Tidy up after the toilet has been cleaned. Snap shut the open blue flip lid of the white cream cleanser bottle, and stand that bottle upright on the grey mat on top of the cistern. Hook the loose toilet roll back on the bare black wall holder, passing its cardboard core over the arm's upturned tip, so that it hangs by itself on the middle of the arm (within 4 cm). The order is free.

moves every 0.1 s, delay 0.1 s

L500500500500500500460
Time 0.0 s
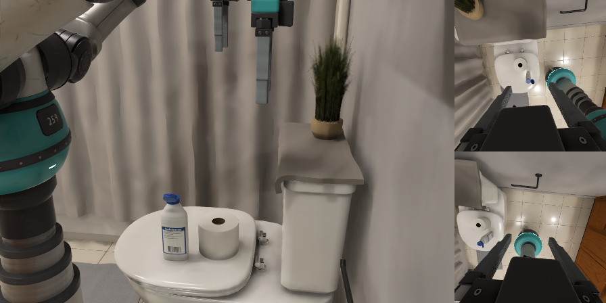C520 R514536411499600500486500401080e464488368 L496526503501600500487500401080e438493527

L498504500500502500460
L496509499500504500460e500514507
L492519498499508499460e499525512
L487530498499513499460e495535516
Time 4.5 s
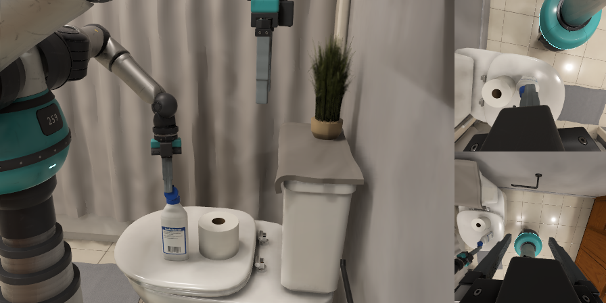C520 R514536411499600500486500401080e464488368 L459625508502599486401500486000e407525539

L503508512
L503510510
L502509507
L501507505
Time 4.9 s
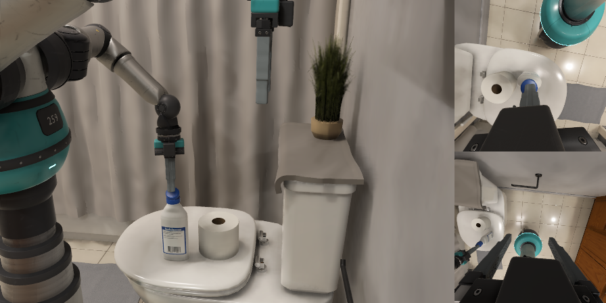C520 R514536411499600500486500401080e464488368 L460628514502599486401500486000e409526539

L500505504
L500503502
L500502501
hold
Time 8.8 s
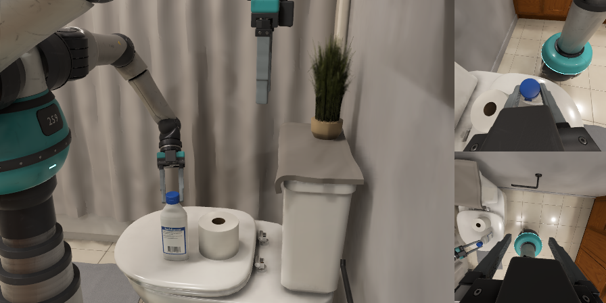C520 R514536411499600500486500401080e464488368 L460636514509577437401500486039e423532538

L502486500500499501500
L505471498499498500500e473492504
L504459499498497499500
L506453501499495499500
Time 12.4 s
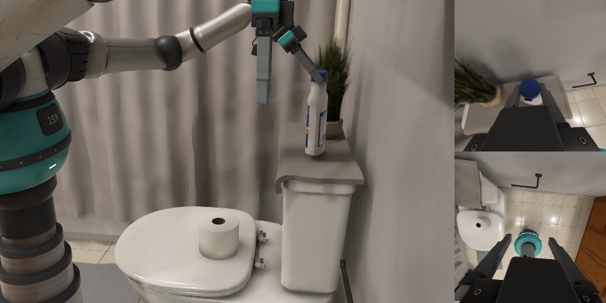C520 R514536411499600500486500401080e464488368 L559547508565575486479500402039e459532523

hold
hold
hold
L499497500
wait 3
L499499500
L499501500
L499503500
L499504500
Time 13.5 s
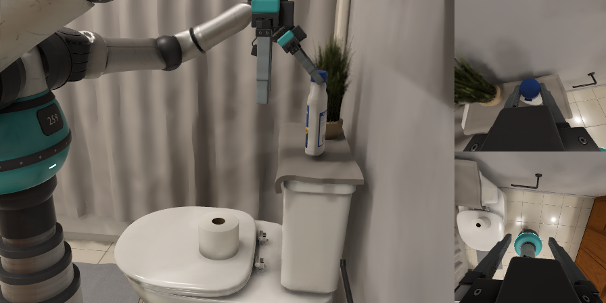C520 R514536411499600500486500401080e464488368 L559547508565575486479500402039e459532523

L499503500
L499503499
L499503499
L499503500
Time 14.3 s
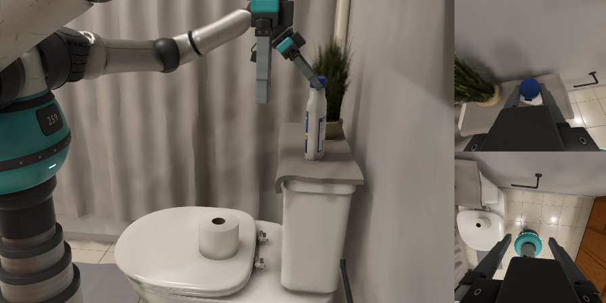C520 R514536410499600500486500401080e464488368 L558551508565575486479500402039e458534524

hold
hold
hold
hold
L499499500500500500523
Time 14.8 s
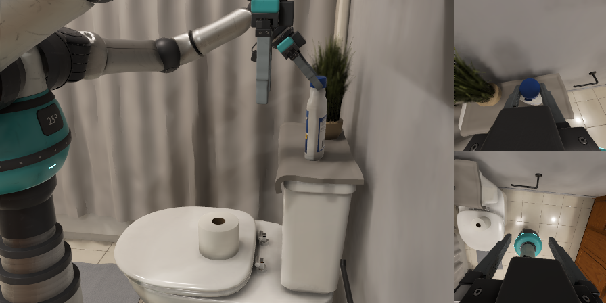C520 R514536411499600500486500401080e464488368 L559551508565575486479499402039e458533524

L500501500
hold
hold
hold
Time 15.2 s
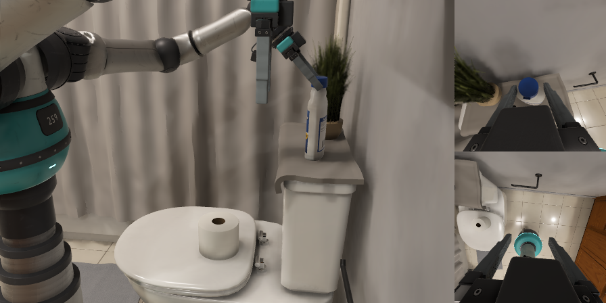C520 R514536411499600500486500401080e464488368 L559551508565575486479499402062e458534524

L497497500
L493492501
L487484503
L480477505
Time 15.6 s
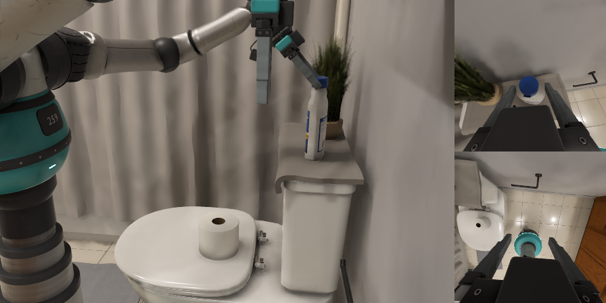C520 R514536411499600500486500401080e464488368 L557549508565575486479500402062e457533524

L475478506500499500500
L473483506500497500504
L472500506500494501500
L473524505500490501500
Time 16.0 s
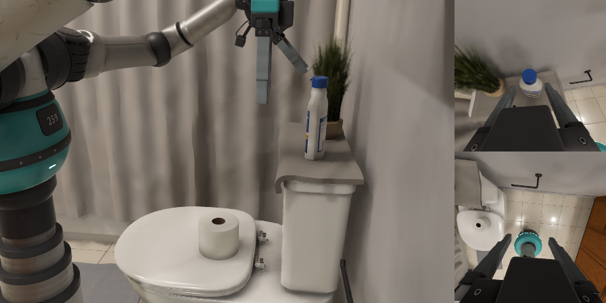C520 R514536411499600500486500401080e464488368 L547540510566574487481500402065e450530529

L474539503500487501500
L473543502500487501500
L473545503500486500500
L473545504499486500500
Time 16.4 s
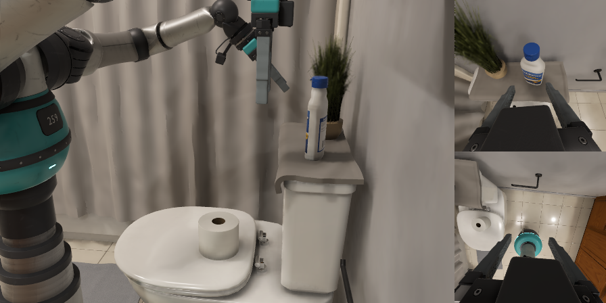C520 R514536411499600500486500401080e464488368 L535554512566575500499500400066e435527536

L473545503499486501500
L472545503500486501500
L473544504500486501500
L473544504499485501500
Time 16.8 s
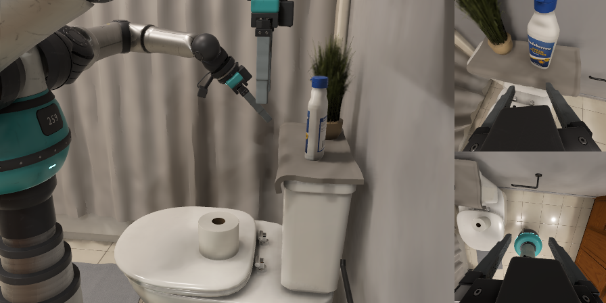C520 R514536410499600500486500401080e464488368 L523574513564575514520500402066e426522538

L472544504499485500500
L472545503500486500500
L473544503500486501500
L473544503500485501500
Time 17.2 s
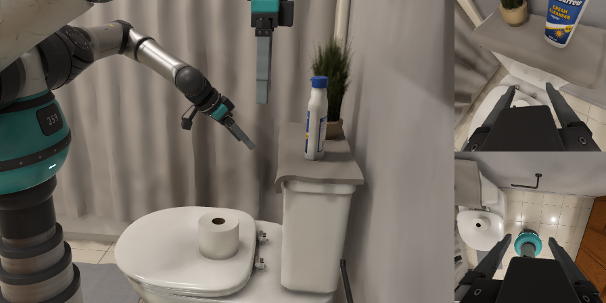C520 R514536410499600500486500401080e464488368 L511594515559576527541500409066e426524538

L473543503500485500500
L474541503500486500500
L479533503500489501500
L486522502500493501500
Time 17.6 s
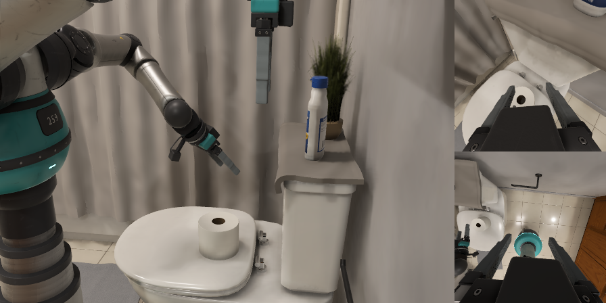C520 R514536411499600500486500401080e464488368 L499613516552576539560500420066e430533537

L492512501
L497505500500499500500
hold
hold
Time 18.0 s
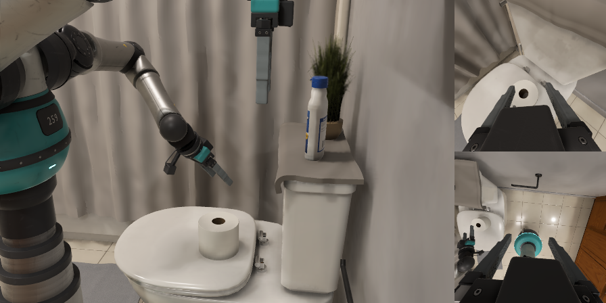C520 R514536411499600500486500401080e464488368 L495619516549577542565500424066e431537536

hold
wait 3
L501500500
hold
hold
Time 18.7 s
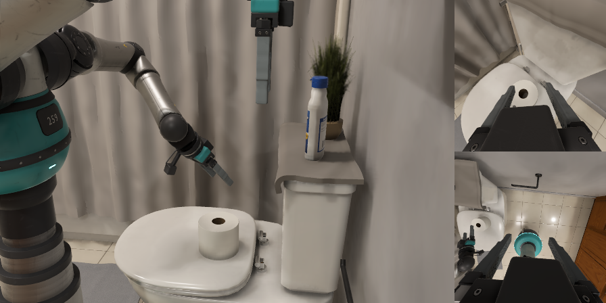C520 R514536410499600500486500401080e464488368 L496619516549577542565500424066e431537536

hold
R500502500 L500503500
R500508500e500508500 L500508500e501507500
R500516500e500516500 L499516500e501514500
R500522500e500521499 L499522500e501520500
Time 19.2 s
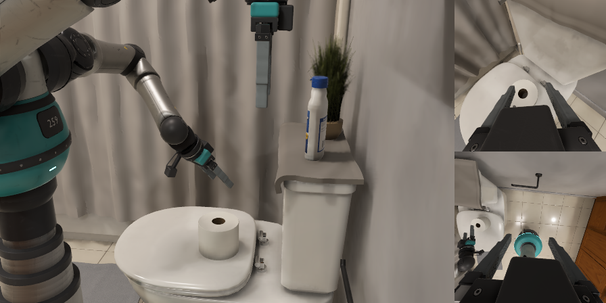C520 R514539411499600500486500401080e464489368 L496622516549577542565500424066e431538536

R500524500e501522498 L500524501e501523499
R500524500e501521499 L500524500e501523499
R500521500e500520500 L500521500e500520500
R500519500e500520501 L501518500e500519500
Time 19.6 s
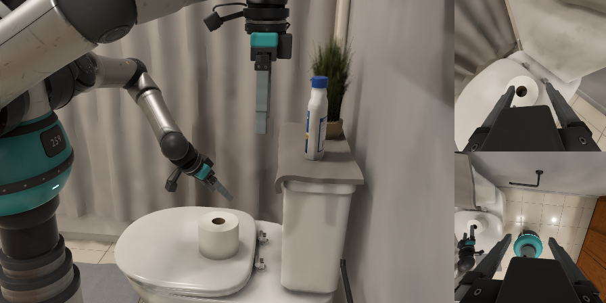C520 R514549411499600500486500401080e464499367 L495633516549577542565501424066e432548536

R500519500e500520500 L500519500e500520500
R500519500e500519500 L499519500e500520500
R500519500e500519500 L500519500e500519500
R500518500e500519500 L500518500e500519500
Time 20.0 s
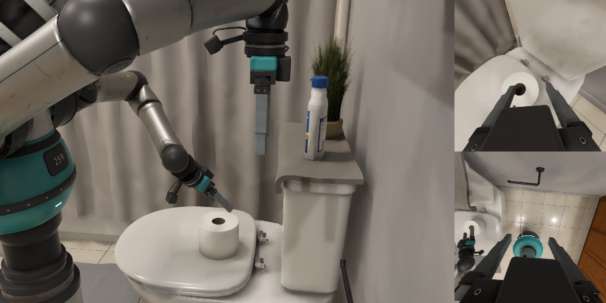C520 R514557411499600500486500401080e464508367 L495641516549577542565500424066e431557536

R500514500e499517502 L500514500e499516501
R500507500e499511503 L500507500e499509501
hold
hold
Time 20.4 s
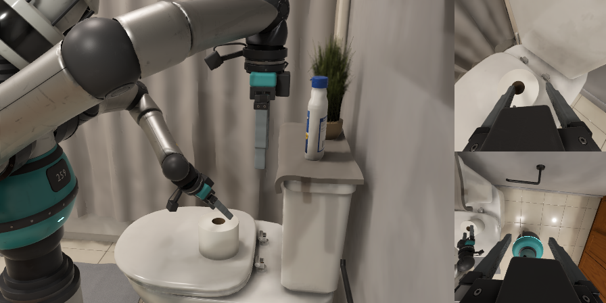C520 R514562411499600500487500401080e464515368 L496646516549577542565500424066e431563536

hold
L500501500
L500501500
L501505501
L502510503
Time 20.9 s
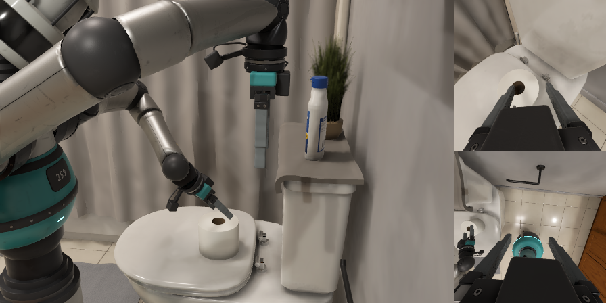C520 R514562411499600500486500401080e464515368 L496646516549577542565500424066e431563536

L504518505
L506525506
L507525506
L506521505
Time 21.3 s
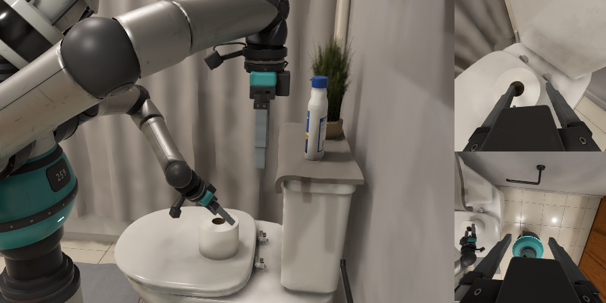C520 R514562411499600500486500401080e464515368 L497653518549577542565501424066e433567535

L505518504
L504517504
L503512502499500500500
L502507502
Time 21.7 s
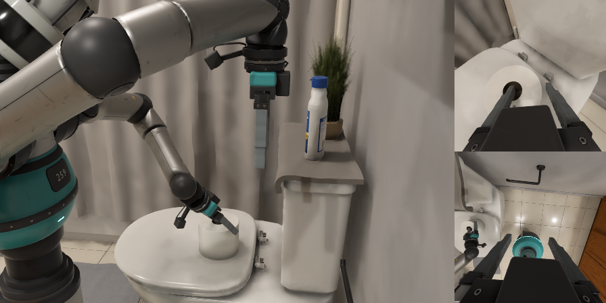C520 R514562411499600500486500401080e464515368 L500662520549577542565500424066e434572533

hold
L500501500
hold
hold
hold
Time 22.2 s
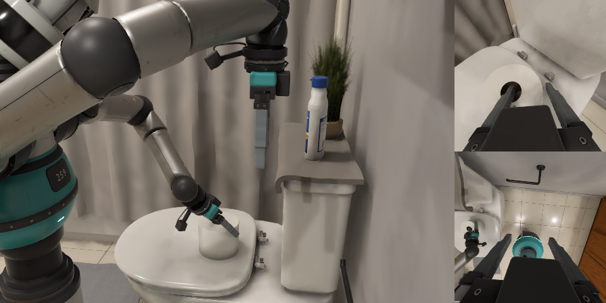C520 R514562411499600500486500401080e464515368 L500664521549577541565500424066e435573533

L500500500500500500495
hold
L500500500500500500495
L500500500500500500495
L500500500500500500495
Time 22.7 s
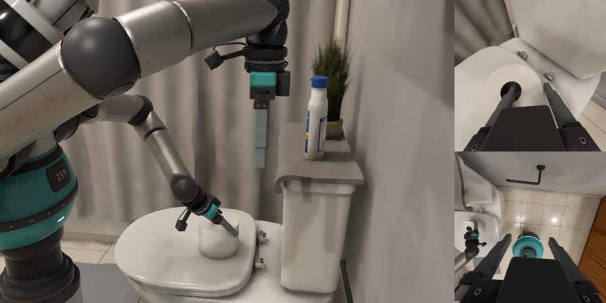C520 R514562411499600500486500401080e464515368 L500664521549577541565500424059e435573533

L500500500500500500495
L500500500500500500495
L500500500500500500495
L500500500500500500495
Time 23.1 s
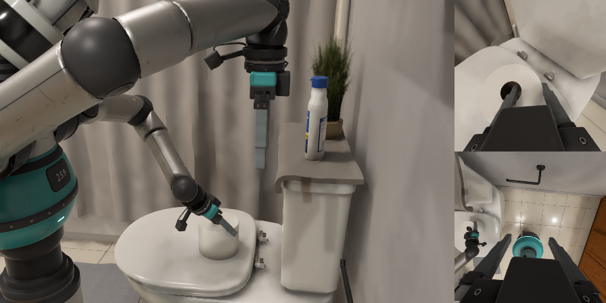C520 R514562411499600500486500401080e464515368 L500664521549577541565500424049e435573533

hold
hold
L500500500500500500495
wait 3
L500500500500500499505
hold
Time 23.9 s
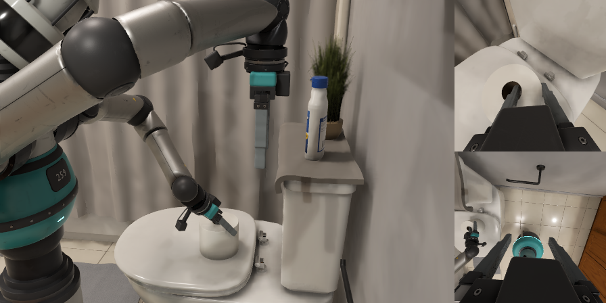C520 R514562411499600500486500401080e464515368 L500664521548577541565500424045e435573533

L500500500500500500505
hold
L501500500500500500505
hold
L500500500500500499505
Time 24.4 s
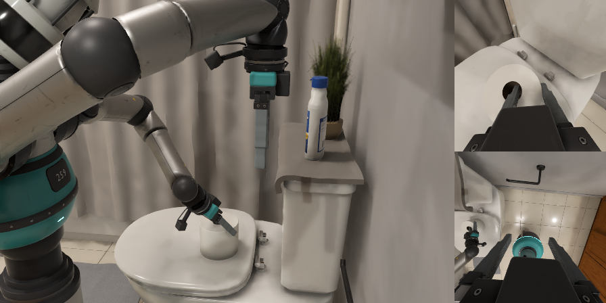C520 R514562411499600500486500401080e464515368 L500664521548577541565500424044e435573533

L500500500
hold
L500501500500500500505
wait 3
L500500500500499500505
hold
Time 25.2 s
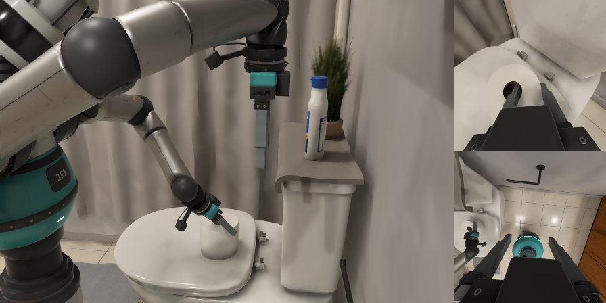C520 R514562411499600500486500401080e464515368 L500664521549577541565500424043e435573533

L501500500500500499500
hold
hold
L500500500500500499505
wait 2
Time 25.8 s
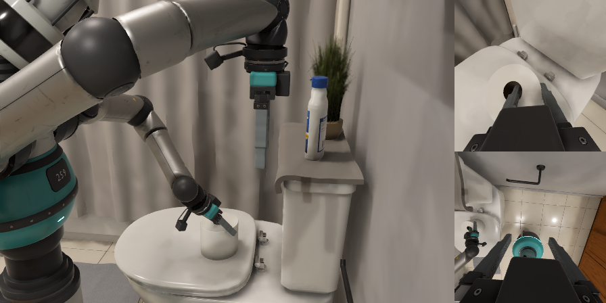C520 R514562411499600500486500401080e464515368 L500664521548577542565500424042e435573533

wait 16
L501498500
L501495500
L501489500
L500485500501500500505
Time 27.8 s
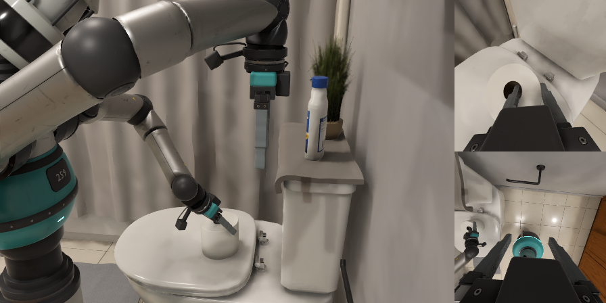C520 R514562411499600500486500401080e464515368 L500662520549577541565499424041e434573533

L500487501
L500492500
L500496500
hold
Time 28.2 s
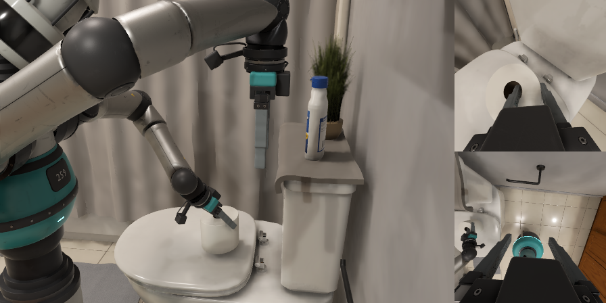C520 R514562411499600500486500401080e464515368 L500658520549577542565500424041e434570534

L500499501500500500505
hold
L500500500
hold
hold
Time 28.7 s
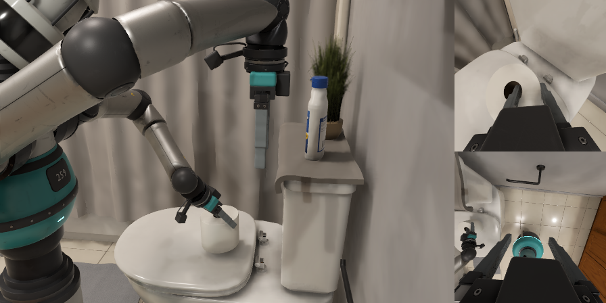C520 R514562411499600500486500401080e464515368 L500657521549577542565500424041e434569534

hold
L499491493499501499500
L499482486497501497500
L500473478495502494500
L500469472492503492500
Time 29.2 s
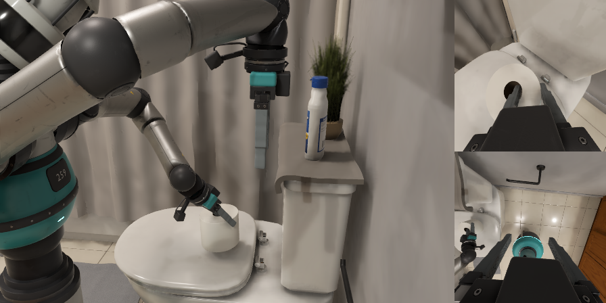C520 R514562411499600500486500401080e464515368 L500654518551577540565497424041e433568535

L500472470489504490500
L501477471488504488500
L502480471487505487500
L503481470487505487500
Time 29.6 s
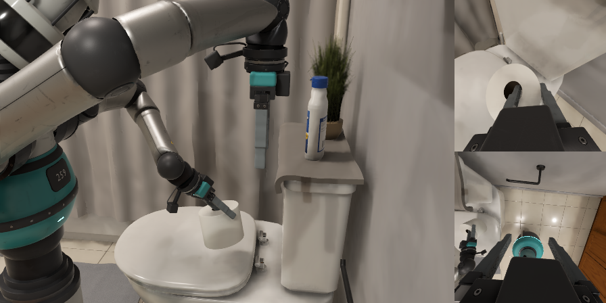C520 R514562411499600500486500401080e464515368 L500642506564573526559476423041e430561537

L504484471487505488500
L506486471487505488500
L507487471487505487500
L508488472488504487500
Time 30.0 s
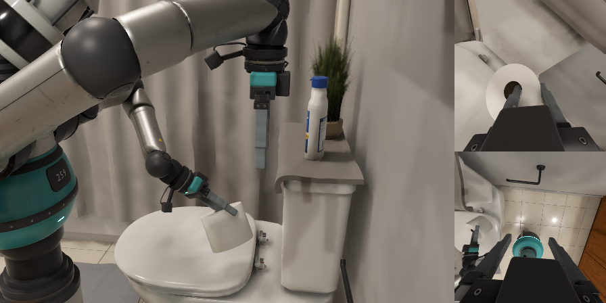C520 R514562411499600500486500401080e464515368 L502634493578562507546451426041e428559538

L510489473487505487500
L512490475487505487505
L513491475487505488500
L514492476488504488500
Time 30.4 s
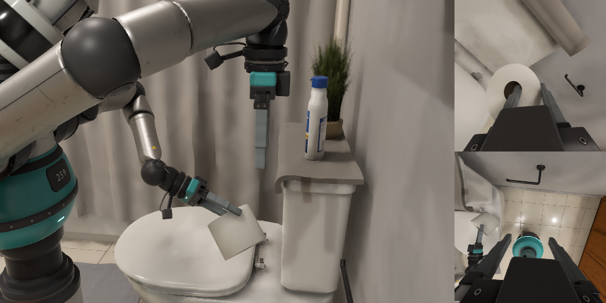C520 R514562411499600500486500401080e464515368 L507629481589545490529430435040e429563537

L512494480491504491500e500520495
L509496487494503494500e491520497
L506498492495502495500e486520497
L506498494496502495500e485521496
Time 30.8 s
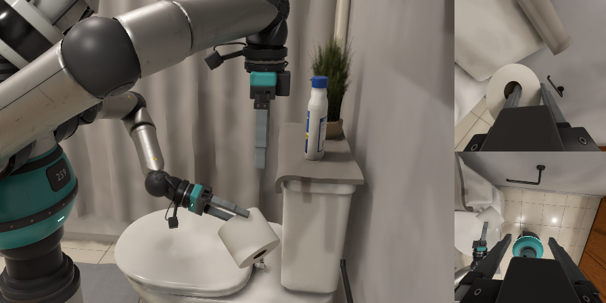C520 R514562411499600500486500401080e464515368 L512627473593531480515418445040e428572535

L507496493496502495500e483522495
L509496491494502494500e481528491
L514495488492502492500e474542481
L519495486491503491500e465557467
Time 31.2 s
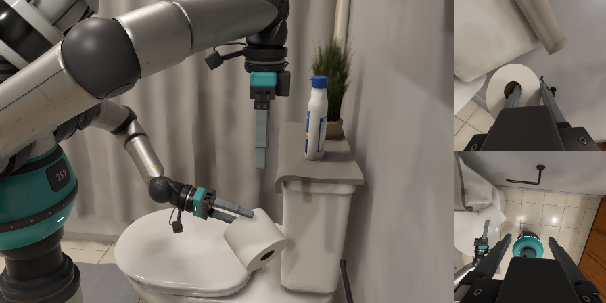C520 R514562411499600500486500401080e464515368 L515626469595521475507413451040e421583532

L519495489492503491500e466557458
L517496493494502493500e474548455
L516496494494502494500
L516496495495501494500e485545434
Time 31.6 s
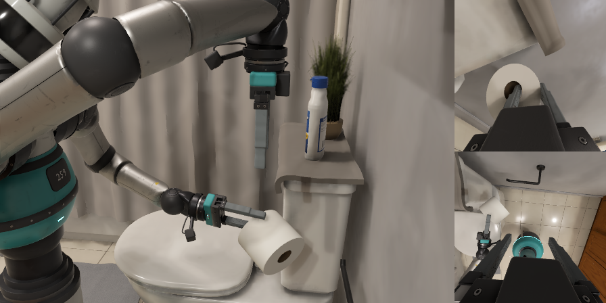C520 R514562411499600500486500401080e464514368 L523625465595507470494408461040e408606515

L516498495495501495500e493541421
L524498494494502495500e513530427
L533496492493502493500
L535495493494502494500
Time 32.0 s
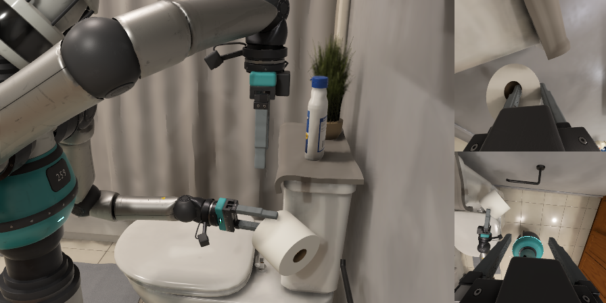C520 R514562410499600500486500401080e464515368 L531624463594497467486406469040e407622485

L529495496496501496500
L521496499498501498500
L514498500
L507499500499500500500
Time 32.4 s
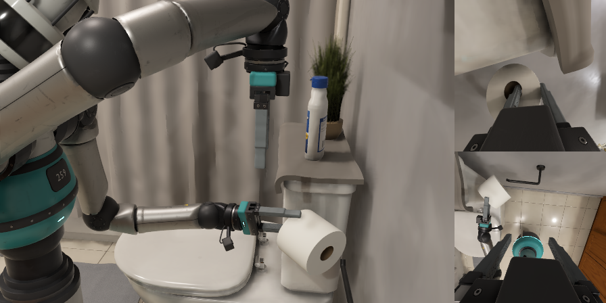C520 R514562411499600500486500401080e464515368 L544622461593488466479405476040e421624476

hold
hold
hold
hold
L500499500500500499500
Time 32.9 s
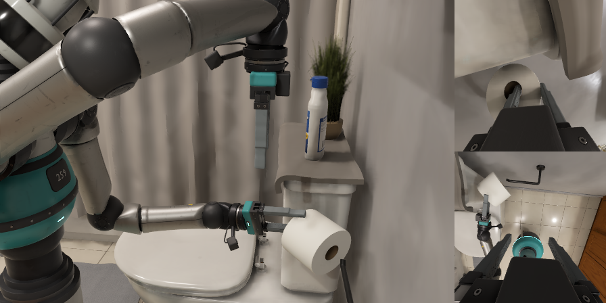C520 R514562411499600500486500401080e464515368 L546622461593488466479405477040e423624476

hold
L502500499
L504501497500501500500
L507503493500503500500
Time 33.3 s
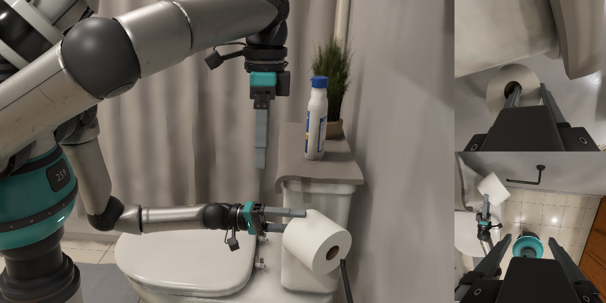C520 R514562411499600500486500401080e464515368 L546622460593487465478405477040e423624475

L511505490500504500500
L513505488500506499500
L513504486500508499500
L512503485500510500500
